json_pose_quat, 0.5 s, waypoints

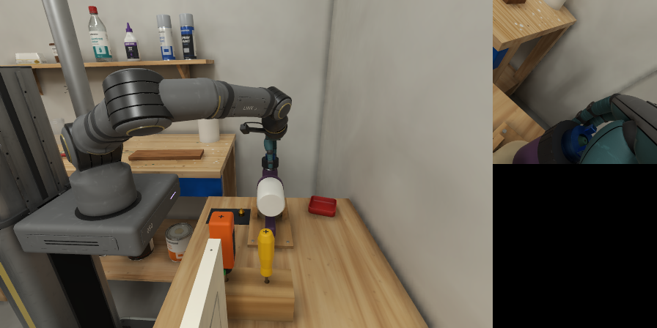R 469 194 206, 0 -2 -100, 7 100 -2, 58, tips 12 4 105, 18 76 106, 3 74 106. Base. Camera 452 -501 486, -8 92 -38, 100 7 -2
{"arm": {"position": [0.469, 0.194, 0.206], "rotation": [0.003, 0.033, 0.999, -0.008], "gripper": 0.058, "thumb": [0.012, 0.004, 0.105], "index": [0.018, 0.076, 0.106], "middle": [0.003, 0.074, 0.106]}, "base": [0.000, 0.000, 0.000]}

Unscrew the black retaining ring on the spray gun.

{"arm": {"position": [0.466, 0.193, 0.204], "rotation": [0.001, 0.544, 0.839, -0.002], "gripper": 0.056, "thumb": [0.012, 0.005, 0.105], "index": [0.018, 0.074, 0.106], "middle": [0.003, 0.074, 0.105]}, "base": [0.000, 0.000, -0.001]}
